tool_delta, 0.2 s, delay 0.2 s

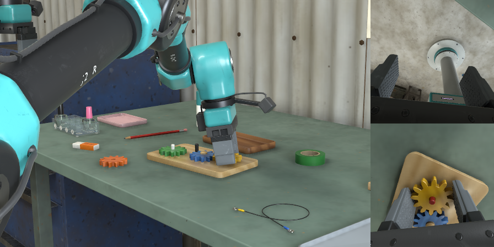R 80 332 1225, 15 99 -3, -18 0 -98, 57. L -350 127 1218, 0 100 0, 84 0 -54, 94. Camera 1160, 0 21 98, 100 2 0

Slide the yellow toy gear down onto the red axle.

R500500501499501500515 L500500500
